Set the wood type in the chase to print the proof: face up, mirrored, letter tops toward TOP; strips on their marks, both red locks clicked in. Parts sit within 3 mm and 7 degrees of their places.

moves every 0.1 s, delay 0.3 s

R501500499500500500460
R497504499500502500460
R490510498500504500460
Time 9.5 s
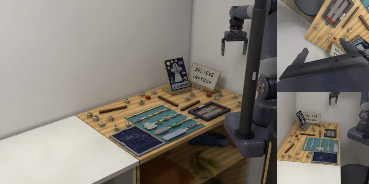C523 R635636697501600500400501494110e650555617

R480520496500508500460
R469531494500513500460
R463538493500516500460
R461539494500517501467
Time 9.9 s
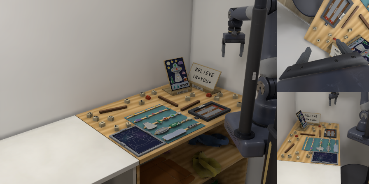C523 R632640697501600500400501498084e649556618

R460541493500518501500
R460541493500518500500
R459541493500518500500
R460541493500517501500
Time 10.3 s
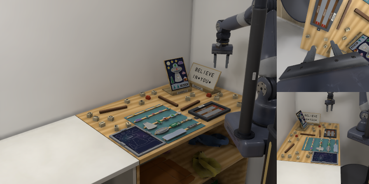C523 R616656694501600500402501522048e643558624

R460540493500517501500
R460540493500517501500
R461540493501517501500
R464539494501516500500
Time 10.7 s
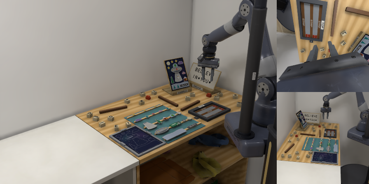C523 R598674692501600500412501547037e633563633

R472533495500513500500
R484525497500508501500
R494515499
R499506499
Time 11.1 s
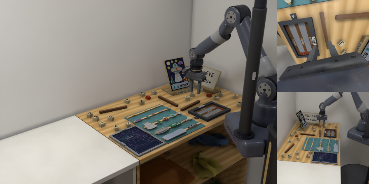C523 R581692689501600500425501567037e619572641

hold
hold
hold
hold
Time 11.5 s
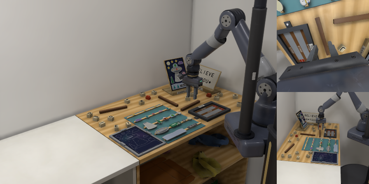C523 R578697689500600500429500570037e614577644

hold
R502498500
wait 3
R500507499
R499515500
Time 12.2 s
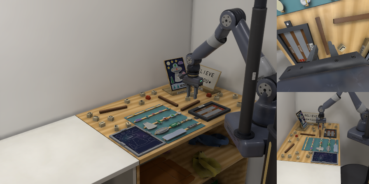C523 R578697689500600500429500570037e615577644

R498522500
R498523500500501500500
R499521500
R501517500
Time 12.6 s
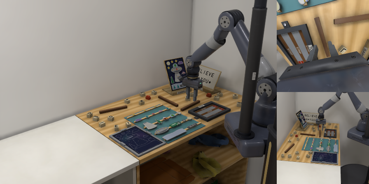C523 R578702689500600500429500570037e613578645

R501512500
R501510499
R501508499
R501507499
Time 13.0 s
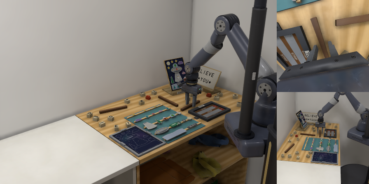C523 R577710689500600500429500571037e609584649

R501508499
hold
hold
R501503499
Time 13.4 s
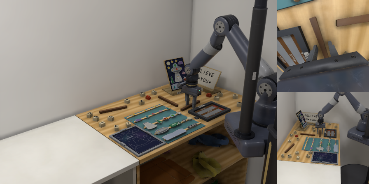C523 R577712689500600501429500571037e609585650

R501500499
R502499499
hold
hold
R501499499
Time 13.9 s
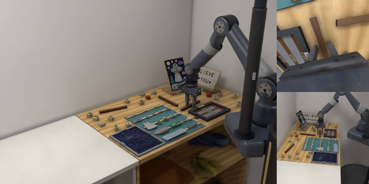C523 R577712689500600500429500571037e609585650

R501499499500500500473
hold
hold
hold
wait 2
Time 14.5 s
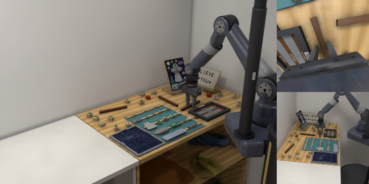C523 R577712689500600500429500571028e609585650

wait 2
R501490500
R501478499
R504463497
R510455492500501500500
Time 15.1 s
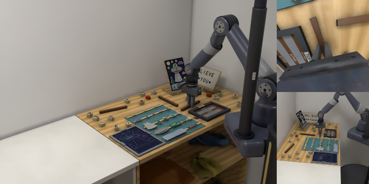C523 R577711689500600500429500571015e609585650

R525465482501503499500
R539483471501504498500
R546494465501505497500
R546501466502505497500
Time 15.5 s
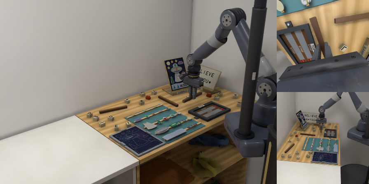C523 R580696687500600501430499571015e615576644

R536513475502504498500
R525523483501503499500
R514525491
R506520498
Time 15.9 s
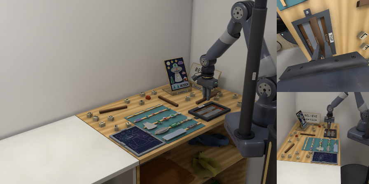C523 R599695673503600503435500576015e624566634

R502511500
R501504500
hold
hold
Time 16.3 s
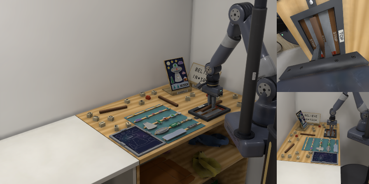C523 R604704670504600503437500577015e623569638

R498498500
R495499501501500501500
R496504500
R499509499
R500507499
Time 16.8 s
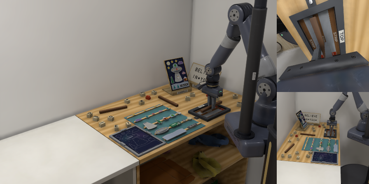C523 R603704670504600504437500577015e622570639

R500503499
R499501498
R499501498499500501500
R500502499498500502500
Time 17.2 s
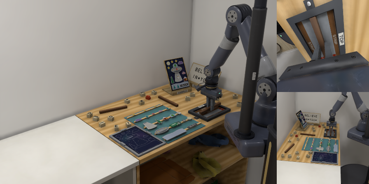C523 R602707670504600504437499577015e620571640

R501503500498500503500
R501504500498500503500
R501504500498500502500
R501503500
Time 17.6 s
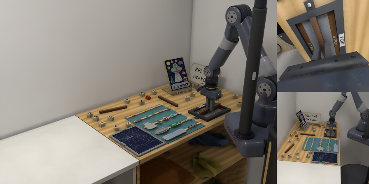C523 R601708670502600503437499577015e620572641

R501502500
hold
hold
hold
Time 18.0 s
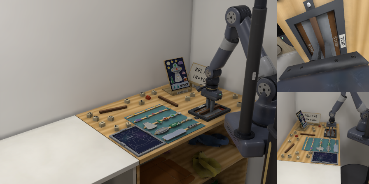C523 R601710670499600500436499577015e620573643

R501499499500500500522
hold
hold
hold
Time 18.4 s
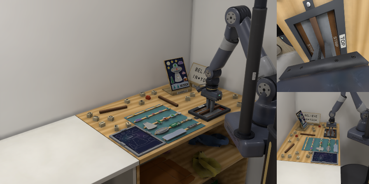C523 R601710670499600500436499577015e620573644

hold
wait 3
R501490500
R500478501500499500500
R494464504500495501500
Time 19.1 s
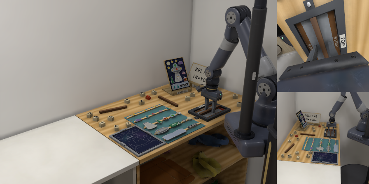C523 R602710670499600500436499577037e620573643

R486459508500489501500
R471470517500477500500
R457486526500466499500
R451498530500463499500
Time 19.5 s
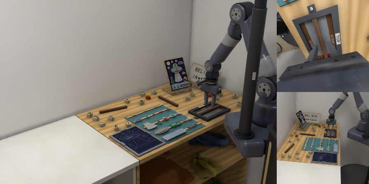C523 R600699671499600500433499574037e624568638

R450500530500462500500
R451500530500462501500
R450500530500461501500
R450500530500461501500
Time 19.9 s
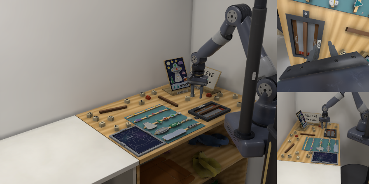C523 R581693682500600500406500534037e619571638

R450500530501461501500
R454502528501464501500
R459506525500467501500
R473512517500478501500
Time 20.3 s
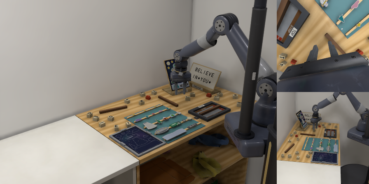C523 R559693696500600499403500476037e607583646

R488515508501490501500
R497509502
hold
hold
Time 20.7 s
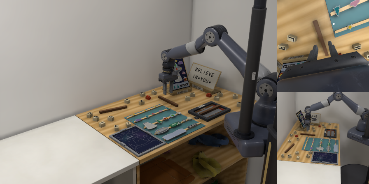C523 R545697705500600499420500440037e598598652

R503505500
R505511501500501500500
R505516501
R504518500500501500500
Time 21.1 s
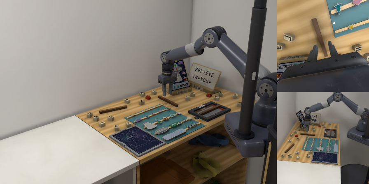C523 R544699705500600500421500439037e597600653

R502516499
R501512499
hold
hold
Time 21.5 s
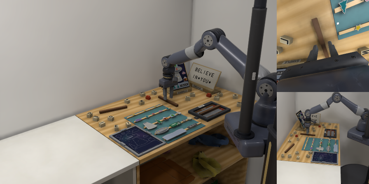C523 R546707706500600500420500440037e596603654

R501499500
hold
R501499499500500500474
hold
hold
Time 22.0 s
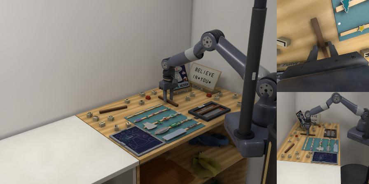C523 R546709706500600500420500440037e595604655

hold
hold
hold
hold
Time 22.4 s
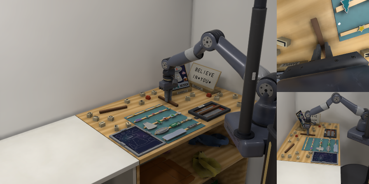C523 R546709705500600500420500440015e595604655

hold
R501490500
R502479499500501500500
R507466496500506500500
R515460491501513500500
R529470484501524499500
R541485477500535499500
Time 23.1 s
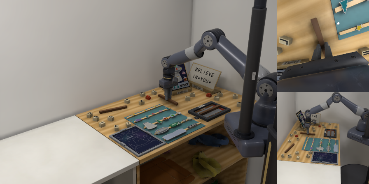C523 R546705706500600500419500441015e596602654

R545496475500539499500
R547498474501540499500
R547499474501541499500
R546499474501540499500
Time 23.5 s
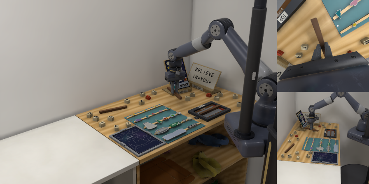C523 R557694699501600501404501471015e604587648

R545499475501540499500
R545500475501539500500
R540507478501535500500
R533515483501528499500
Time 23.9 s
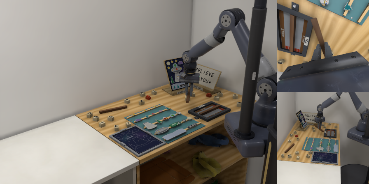C523 R577693688502600502405501530015e614575642

R519519491501516499500
R508518497
R502511499500501500500
hold
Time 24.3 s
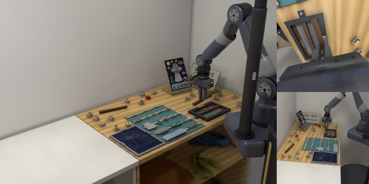C523 R593697679503600502432500573015e621570638

hold
R501504500
R501508500501500501500
R500507499
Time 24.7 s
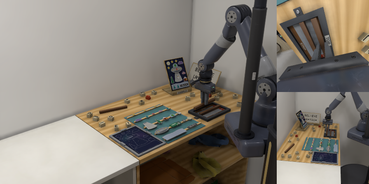C523 R595702678503600502436500577015e620572641

R499503498
R499500498
R499500499
R500502500499501501500
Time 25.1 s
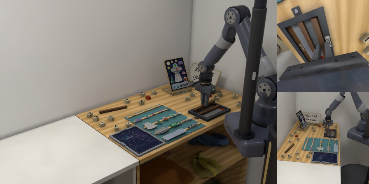C523 R595705678502600503436499577015e619573642

R500504501498501502500
R500504501498500502500
R500504501
R501503501500500501500
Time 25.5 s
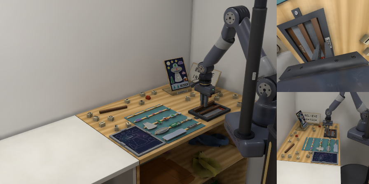C523 R594705678502600503436499577015e618574643

R501502501
hold
hold
hold
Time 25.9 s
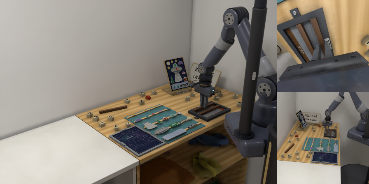C523 R594707678500600501436499577015e618575644

R500499500500500500522
hold
hold
hold
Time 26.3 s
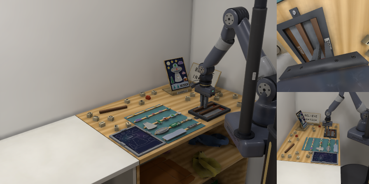C523 R594707678500600501436499577016e618575645

hold
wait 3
R501493500
R501485499
R501475499
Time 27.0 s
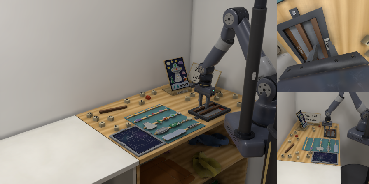C523 R594707679500600501436499577037e618575645

R501468499
R501471500
R501480500
R501491500
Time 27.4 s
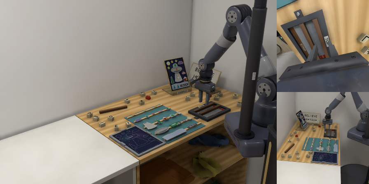C523 R594700678500600501436499577037e621572641

hold
hold
R501499499
hold
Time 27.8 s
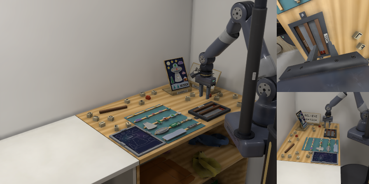C523 R594693678500600501437499577037e624567636

hold
B500501501
B499502502
B499503503
B499504503
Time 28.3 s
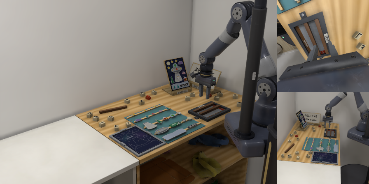C523 R594693678500600501436499577037e624567636

B499505504
B498505505
B498506507
B498507507
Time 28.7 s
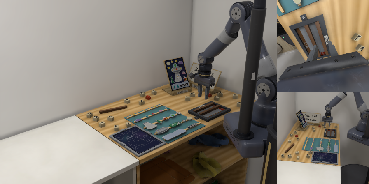C523 R592693677500600501436499577037e623567635

B498508507
B498508508
B498508509
B497509509
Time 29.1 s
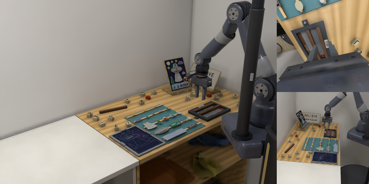C523 R587693675500600501434499575037e619567634

B497510509
B497510510
B497510510
B497510510
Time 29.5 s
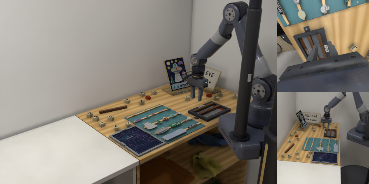C523 R581693672500600501432499574037e614567632

B497511510
B497511511
B497510510
B497510510
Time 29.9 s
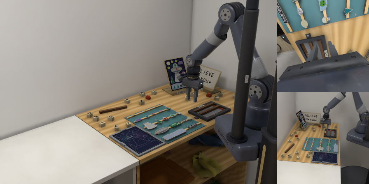C523 R574693668500600501430499572037e609567629

B497509510
B497509509
B498509509
B498509508
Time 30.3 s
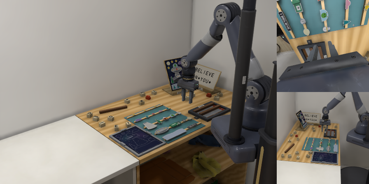C523 R567693664500600501428499569037e603567626

B498508508
B498507507
B498506506
B498505505
